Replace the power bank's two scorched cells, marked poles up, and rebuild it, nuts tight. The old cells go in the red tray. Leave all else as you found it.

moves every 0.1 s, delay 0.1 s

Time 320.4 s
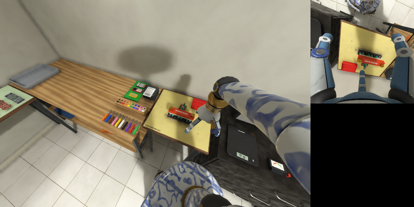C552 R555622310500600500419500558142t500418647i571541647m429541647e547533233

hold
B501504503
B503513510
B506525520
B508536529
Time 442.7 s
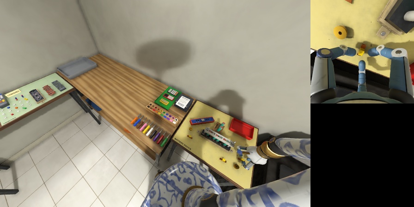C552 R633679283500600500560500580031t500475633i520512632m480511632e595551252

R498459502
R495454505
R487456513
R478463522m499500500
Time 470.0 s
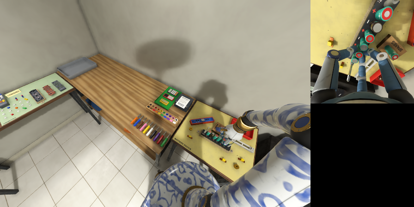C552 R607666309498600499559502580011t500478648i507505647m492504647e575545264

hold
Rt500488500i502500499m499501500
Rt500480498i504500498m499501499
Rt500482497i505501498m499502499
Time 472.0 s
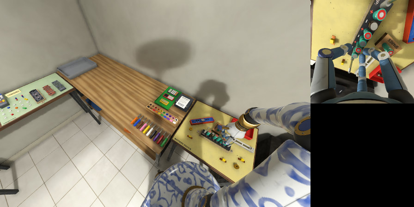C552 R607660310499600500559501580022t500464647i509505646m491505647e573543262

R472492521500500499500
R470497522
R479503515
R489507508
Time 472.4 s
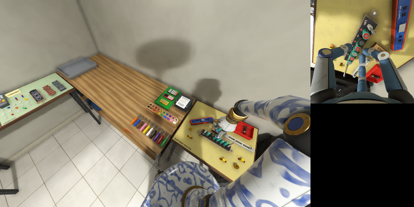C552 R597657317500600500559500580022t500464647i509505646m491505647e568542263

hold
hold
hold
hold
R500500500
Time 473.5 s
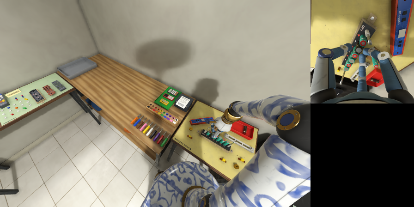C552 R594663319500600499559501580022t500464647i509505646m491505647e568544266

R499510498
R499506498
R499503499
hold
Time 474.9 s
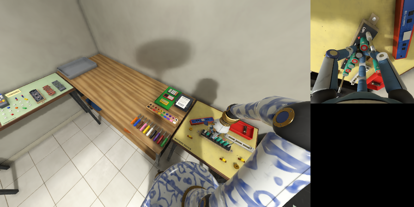C552 R594667319500600500559500580012t500476647i507505648m492505647e570545269

Rt500509496m505495496
hold
hold
R500493500
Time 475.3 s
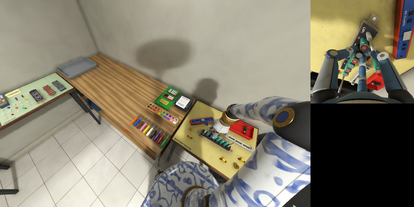C552 R594667319500600500559501580011t500477647i508505647m493505646e570545269

R500485500
R500476500
R500470500
R500467500
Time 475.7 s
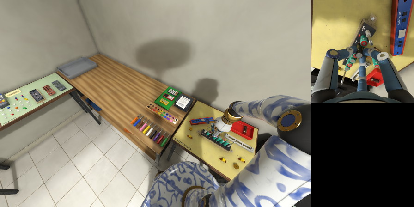C552 R594660319500600500559500580011t500477647i508505647m493505646e568543266

R503467500501502500500
R515470503504513503500
R530476506507524506500
R544487509508528506500
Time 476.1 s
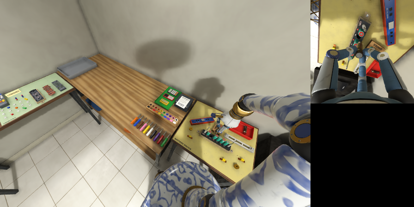C552 R596648320499600502565499576011t500477647i508505647m493505646e565540259

R551496511509528506500
R554500512509528506500
R555501512509528505500
R555501512510528503500
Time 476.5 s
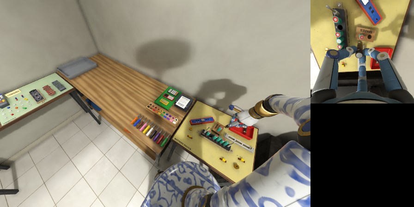C552 R619645325492598518592500539011t500477647i508505647m493505646e574543261

R554501513511528500500
R554502512512529499500
R552507512512531499500
R546520510513534498500
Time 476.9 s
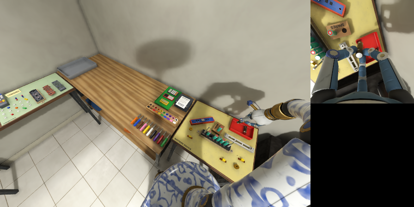C552 R642645331501594534600499498011t500477647i508505647m493505646e584549264

R536533509514536496500
R522541506513534495500
R510543503510528495500
R502536500507518495500
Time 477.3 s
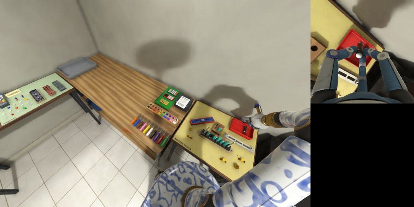C552 R655659335524587544588500452011t500477647i508505647m493505646e589554267

R499527499505510496500
R496518497500504500500
R495514496494501505500
R495512497486500511500e481513537
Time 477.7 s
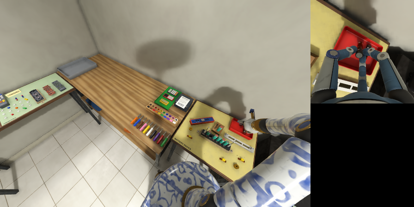C552 R655669335531585543580501441011t500477647i508505647m493505646e594558268

R496512497479500516500e483524545
R499514498475500518500
R501514501475500517500t500500499i499497500m501498500
R502512501480500513500i499496501m501497501
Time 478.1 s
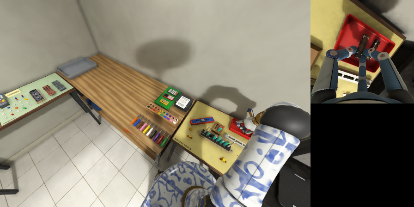C552 R654675333511598517580501441012t500477647i507506646m492505646e589567284

R501510502487500509500t500502499i500494501m502496500
R501505501493500504500t500506499i499493500m504495499
Rt500509498i499493498m505494497
R499500500500500500500t500512497i499494497m505495496
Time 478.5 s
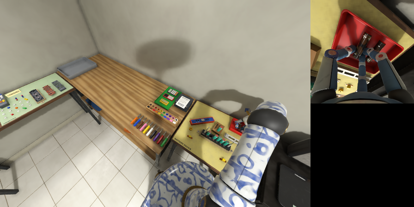C552 R654678333500600500580500441013t500474647i507504648m492504648e593581291

hold
hold
Rt500489500i500502498m500499500
Rt500481498i501502497
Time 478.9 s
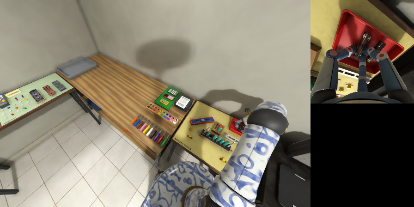C552 R654678333500600500580500440012t500475648i508504647m494505647e593581291

Rt500481497i501503497
Rt500491499i501501500m499500500
Rt500505501i500500502m499501500
Rt500510501
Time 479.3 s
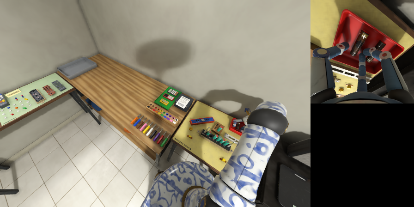C552 R654678333500600500580500441025t500457646i509506645m493504647e593581291

Rt500509501i499499501
Rt500505500m499500499
Rm499500499
hold
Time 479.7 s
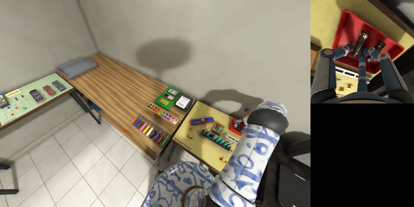C552 R654678333500600500580500441019t500467647i509505647m492504647e593581291

hold
hold
R501499499
R502498498
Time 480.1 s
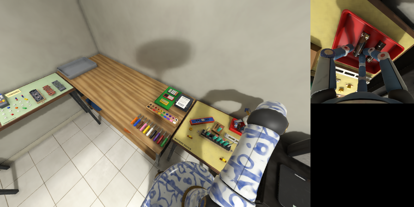C552 R654678333500600500580500441019t500467647i508505647m492505646e593581291

R502495499
R501491500
R500486500
R499482500500498500500
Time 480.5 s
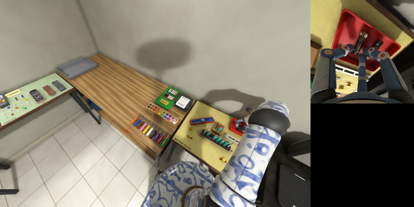C552 R655675332500600500580500440019t500467647i508505647m492505646e593580291

R497474500500486500500
R492468500499472500500
R480469499499460500500
R467476500499454501500
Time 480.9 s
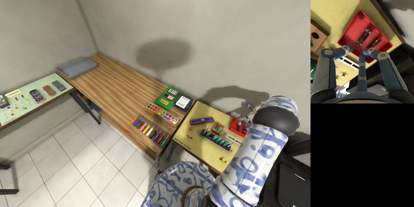C552 R653666332501600500591500458019t500467647i508505647m492505646e591574288

R456485500500453501500
R449494500500454501500
R445499500499455500500
R446500500499456500500
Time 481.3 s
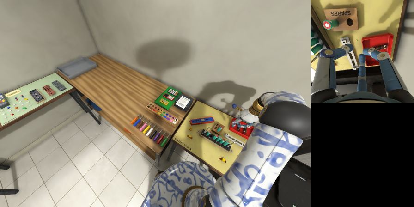C552 R633659332500600501595499531019t500467647i508505647m492505646e582561282

R452500500499461501500
R460500499499468501500
R475503500499478501500
R488505500500486501500
